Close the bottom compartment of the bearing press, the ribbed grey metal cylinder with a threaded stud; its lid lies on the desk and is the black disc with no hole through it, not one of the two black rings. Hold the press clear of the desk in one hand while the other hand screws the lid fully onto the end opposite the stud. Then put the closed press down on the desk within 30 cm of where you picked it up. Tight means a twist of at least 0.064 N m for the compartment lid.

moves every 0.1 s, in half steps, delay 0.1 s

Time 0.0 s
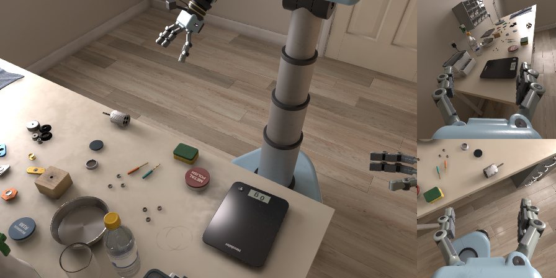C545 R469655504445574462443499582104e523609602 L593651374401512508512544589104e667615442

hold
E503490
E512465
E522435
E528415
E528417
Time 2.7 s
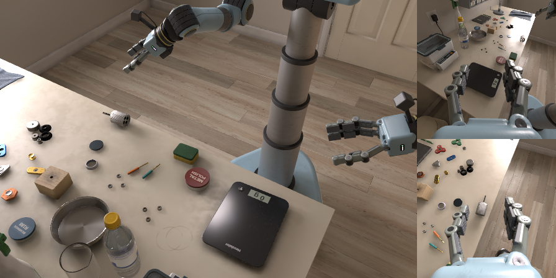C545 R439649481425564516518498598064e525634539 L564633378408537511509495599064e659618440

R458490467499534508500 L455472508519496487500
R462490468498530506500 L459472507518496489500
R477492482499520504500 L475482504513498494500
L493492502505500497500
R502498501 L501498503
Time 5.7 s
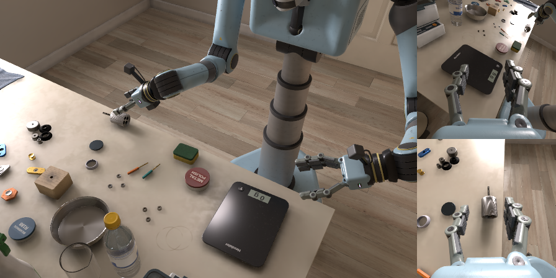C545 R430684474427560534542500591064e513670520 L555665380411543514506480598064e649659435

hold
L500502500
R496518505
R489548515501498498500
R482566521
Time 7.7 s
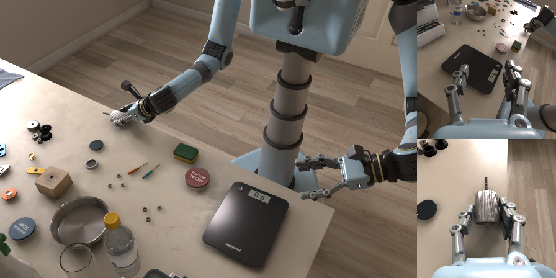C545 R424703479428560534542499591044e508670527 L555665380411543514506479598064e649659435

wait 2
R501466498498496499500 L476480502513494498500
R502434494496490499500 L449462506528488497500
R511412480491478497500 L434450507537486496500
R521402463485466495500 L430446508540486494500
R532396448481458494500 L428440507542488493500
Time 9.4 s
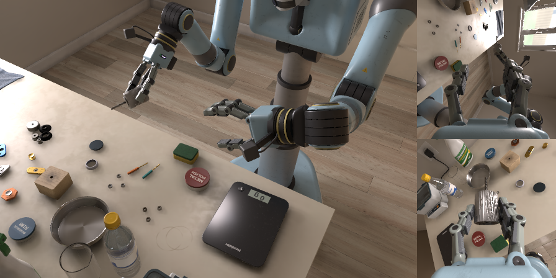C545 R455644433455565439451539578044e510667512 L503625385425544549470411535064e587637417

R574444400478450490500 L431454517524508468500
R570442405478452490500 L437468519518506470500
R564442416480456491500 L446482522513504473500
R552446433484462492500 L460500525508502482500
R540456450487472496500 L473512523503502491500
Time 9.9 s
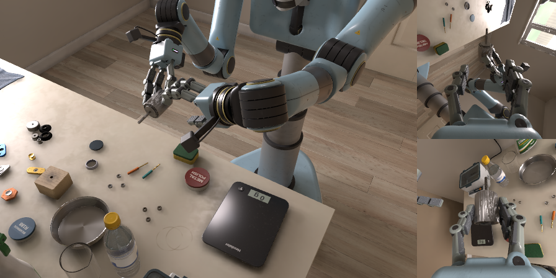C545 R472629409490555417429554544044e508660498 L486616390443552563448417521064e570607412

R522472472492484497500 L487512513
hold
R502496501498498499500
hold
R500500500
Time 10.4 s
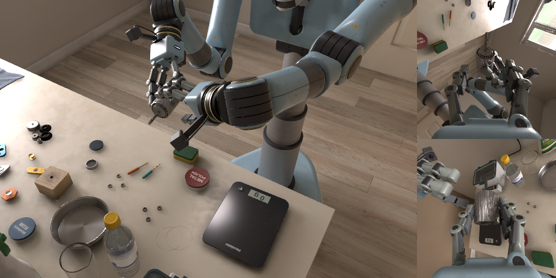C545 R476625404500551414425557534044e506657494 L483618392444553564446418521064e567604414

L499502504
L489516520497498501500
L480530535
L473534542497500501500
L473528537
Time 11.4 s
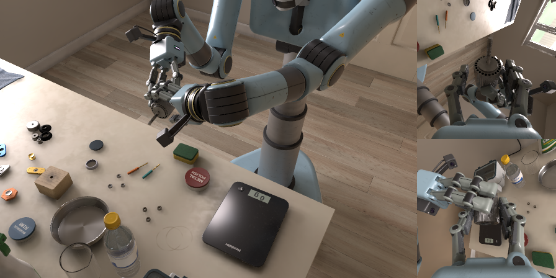C545 R476625404500551414425557534044e506657494 L475627403443554563447418522064e563613421

L502498501500500500467
hold
hold
hold
hold
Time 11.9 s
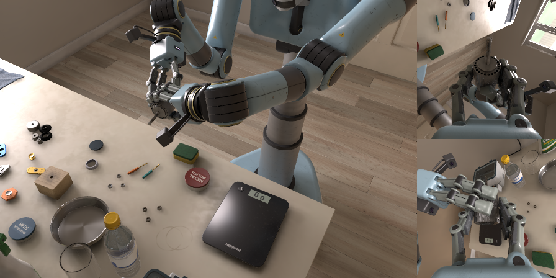C545 R476625404500551414425557534044e506658494 L475627403443554563447418522043e563613421

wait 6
L502498501
hold
hold
R501498503500500500514
hold
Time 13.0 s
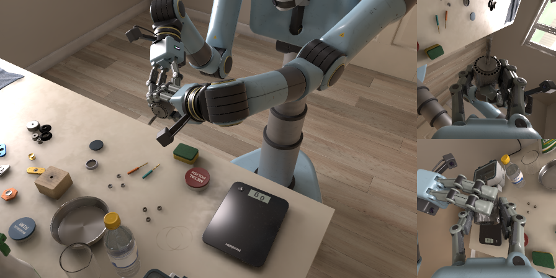C545 R476625404500551414425558534044e506657494 L475627403443554563447418522043e563613421

hold
R500500500
R499492515 L499508497502494501500
R501476540 L499530491508486501500
R495476559504502499500 L499546485512480502500
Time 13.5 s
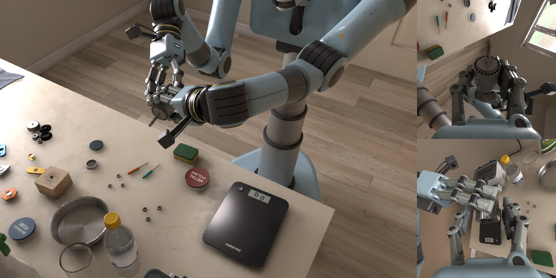C545 R476624406500551414425558534058e505658494 L475629402442553561446418520043e563614422

R485492569512506496500 L498550482512478502500
R469522561521508494503 L496548482513476500500
R449554546525510494500 L498550482513476500500
R435574535528510493500 L498550482512478502500
R432578532530510493500 L498550482512478502500
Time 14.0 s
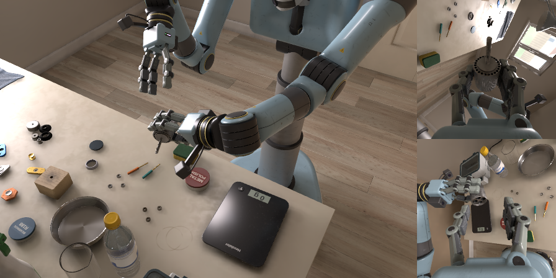C545 R470627420497561421430555545061e492658504 L474641398430546555445417501043e568626424

R432574534530512493500 L496548482511478499500
R431572536529512495500 L498548480511478499500
R430572538529512495500 L498550480512478502500
R428570537529512495500 L498550482512476502500
R428568537527512494500 L498550482513476500500
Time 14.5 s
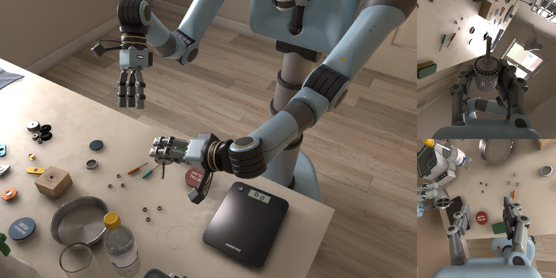C545 R449649429495582443439543567061e479656515 L473656392419540543448417478043e572634427

R430568538527512494500 L498548482513478500500
R430568540529512495500 L498550480512478502500
R430568538529512495500 L498550480510478501500
R432568538527512494500 L499548483511478499500
R432568538527510494500 L499540485511480499500
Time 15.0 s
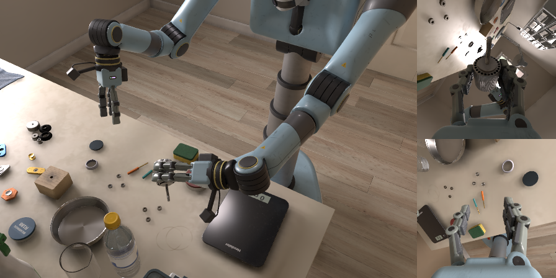C545 R430668439495594466449527582061e471652518 L472670387411535530455420459043e575640429

R432568538529510495500 L499530489508486501500
R435570537529512495500 L500514494
R440568535527512496500 L501502498500498500500
R445564530524510498500
R461558521520508498500
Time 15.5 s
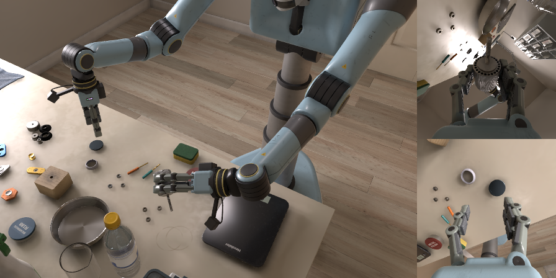C545 R412687449499600491459508591061e466646513 L472675385409534523459423452043e576641430

R482552511513506498500 L502498501
R494536504508502501500
hold
R501500498
hold
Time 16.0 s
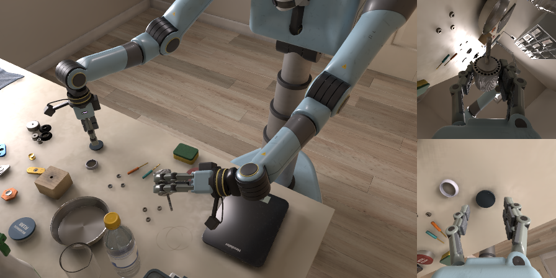C545 R408696452501600500462500593061e465641507 L472675385409534523459423452043e576641430

hold
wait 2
L500496500
R501498498
hold
hold
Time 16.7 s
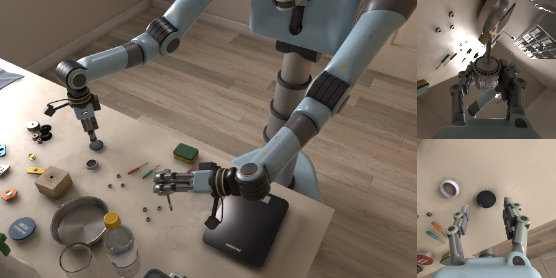C545 R408696451500600500462500593061e465642506 L472675385409534523459423452043e576641430

R501498503
R501500503500500500497
R502516501
R504532501
R504536501
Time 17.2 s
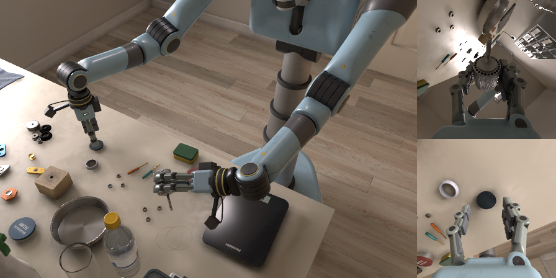C545 R408699451500600500462500593058e465642506 L472675385409534523459422452043e576641430

R502530501499502502500
R500522500
R502518501
R500510500
hold
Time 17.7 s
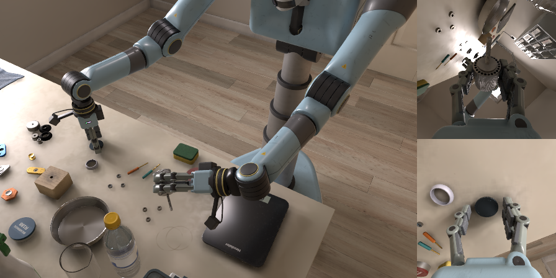C545 R409706451500600500463500593058e466642506 L472675385409534523459423452043e576641430

hold
R501498503500500500473
hold
hold
R500498500
hold
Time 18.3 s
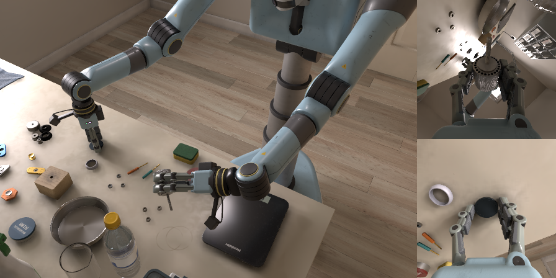C545 R408706451500600500463500593044e466643506 L472675385409534523459423452043e576641430

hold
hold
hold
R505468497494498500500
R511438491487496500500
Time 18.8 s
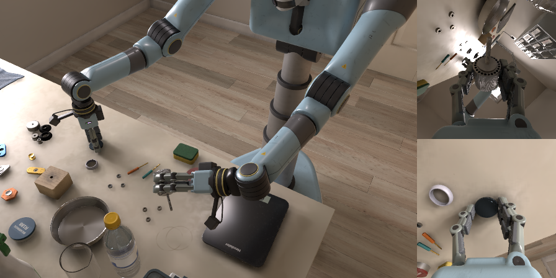C545 R408706451500600500463500593043e466642506 L472675385409534523459423452043e576641430

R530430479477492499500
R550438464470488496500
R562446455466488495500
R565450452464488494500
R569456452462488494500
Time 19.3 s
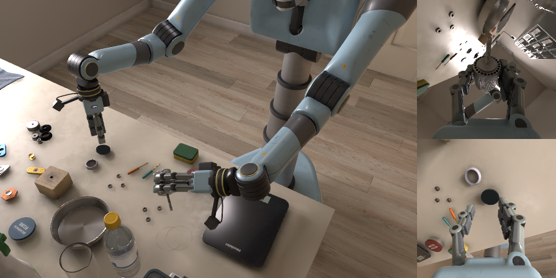C545 R418690444501598479456519588044e468649515 L472675385409534523459423452043e576641430

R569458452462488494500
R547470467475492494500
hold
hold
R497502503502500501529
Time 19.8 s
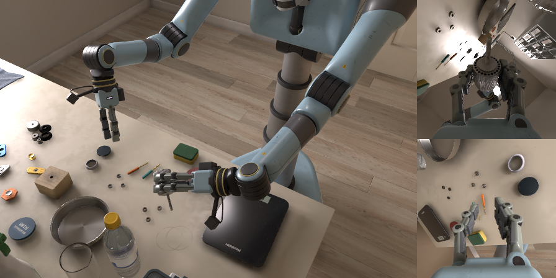C545 R430682435507590457451541577031e472653521 L472675385409534523459422452043e576641430

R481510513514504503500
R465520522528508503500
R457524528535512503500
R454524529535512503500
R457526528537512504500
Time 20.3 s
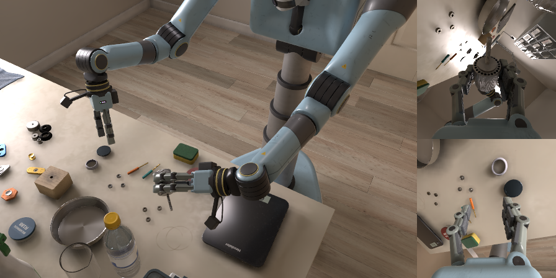C545 R424686439504596472455527585060e470650515 L472675385409534523459423452043e576641430

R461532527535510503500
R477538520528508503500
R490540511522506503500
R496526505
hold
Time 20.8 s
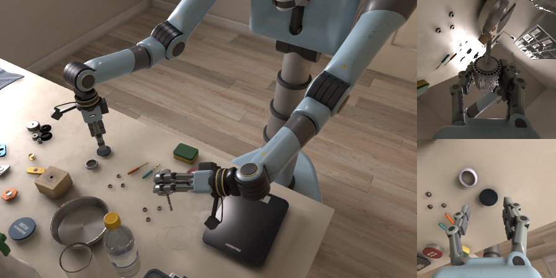C545 R416695444501600499462502592060e469644503 L472675385409534523459423452043e576641430

hold
hold
R502516501501500503497
R501532503
R501536503
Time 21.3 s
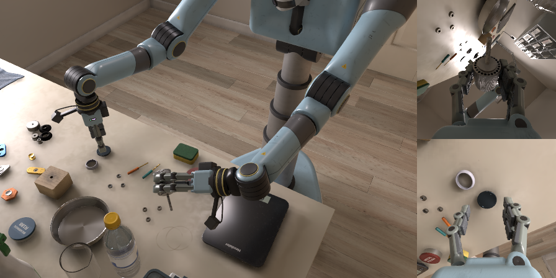C545 R415698444500600500462500593060e470644503 L472675385409534523459422452043e576641430

R501528503
R502522501
R502518501
R500510500
hold
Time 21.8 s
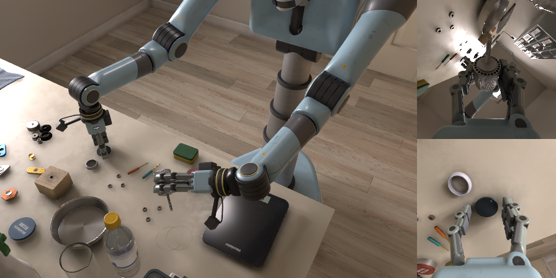C545 R415705445500600501462499593057e471644502 L472675385409534523459423452043e576641430

hold
R502498501500502500474
hold
hold
hold
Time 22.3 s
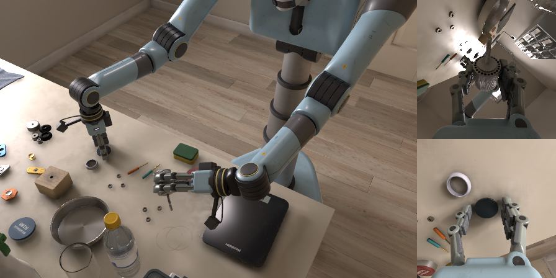C545 R416706445500600501463499593051e471644502 L472675385409534523459423452043e576641430

hold
hold
hold
hold
R505468497494498500500
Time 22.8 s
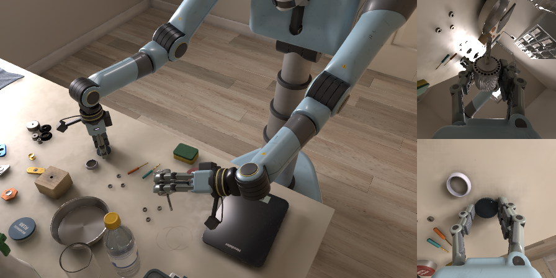C545 R416706445500600501463499593043e471644502 L472675385409534523459423452043e576641430

R511440491485494499500
R525434483478492497500
R541442472470490496500
R553448463466488495500
R557452462464488494500
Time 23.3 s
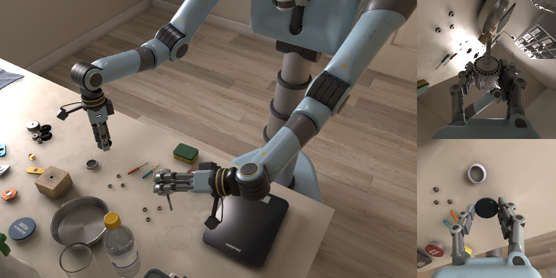C545 R419695442500599488459511591043e471649509 L472675385409534523459422452043e576641430

R558454460463488492500
R558458458463490492500
R559458457463490492500
R561460457463490492500
R562460455463492492500
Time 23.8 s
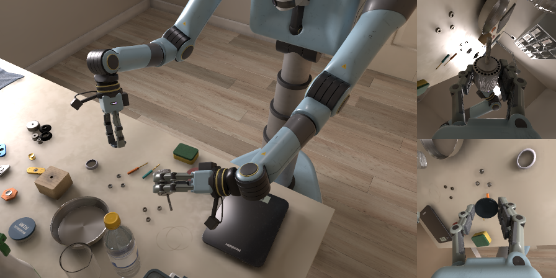C545 R436682430509589455451544576043e475655518 L472675385409534523459423452043e576641430

R562460455463492492500
R562462453463492490500
R562464453463494490500
R563464452461496489500
R563466452462496487500
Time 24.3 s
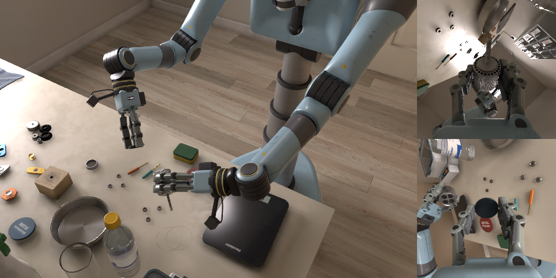C545 R452673417519568429451569553043e482660521 L472675385409534523459423452043e576641430

R560470448464496488500
R554478446466496488500
R543492449473498491500
R527502456485498495500
R515504475
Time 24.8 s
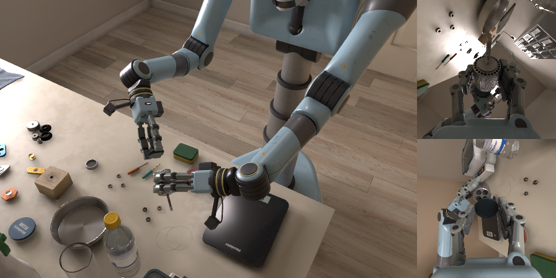C545 R466667404527542413458586528043e492664518 L472675385409534523459423452043e576641430

R505500491498500499500
hold
hold
R499500502
hold
R502502494499500502500
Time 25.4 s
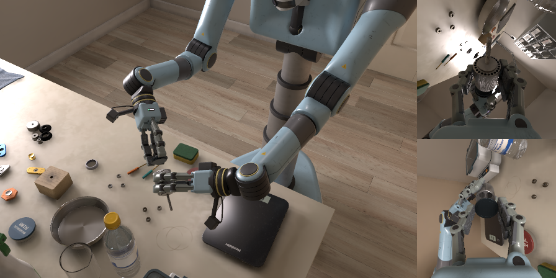C545 R468667400528539412459587526043e494664516 L472675385409534523459423452043e576641430

R507504479498498506500
R510506472499498508500
R509506473499500508500
R506506481
R505506485499500502500
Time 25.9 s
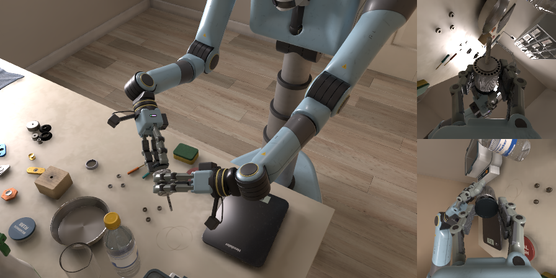C545 R469669395527540412454586524043e496663511 L472675385409534523459423452043e576641430

R504504489507510479500
R504502495520526439500
R503500499528540412500
R502500501531544403500
R502500501531546401500
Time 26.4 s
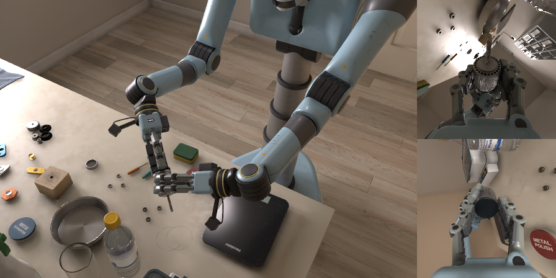C545 R470670393527540412492592539043e497663509 L472675385409534523459423452043e576641430

R503500499532546399500
R503500499530546398500
R503500499530546398500
R503500499529546400500
R503500499531546401500
